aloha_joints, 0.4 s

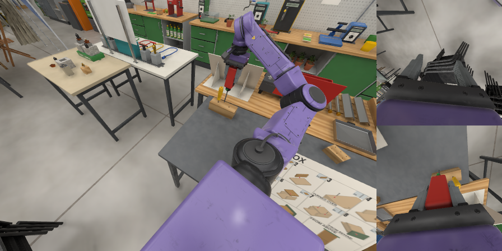R joints 77 98 126 87 28 149 -166, 355 -625 332, 0 -3 -100, 100 8 -1, 46. L joints 109 77 99 126 49 118 -104, 455 301 353, 41 6 -91, -85 39 -36, 78. Torso joints 833. Base. Head -46 52. Camera 103 -55 682, 43 -44 -78, -72 -70 0
[1.903, 1.343, 1.725, 2.196, 0.854, 2.065, -1.820, 0.82, 1.351, 1.711, 2.192, 1.526, 0.490, 2.598, -2.895, 0.49, 0.833, 0.000, 0.000, 0.000, -0.798, 0.902]

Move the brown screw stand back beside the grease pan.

[1.900, 1.337, 1.722, 2.188, 0.853, 2.062, -1.820, 0.82, 1.339, 1.567, 2.212, 1.381, 0.397, 2.571, -2.902, 0.38, 0.833, 0.000, 0.000, 0.000, -0.799, 0.902]
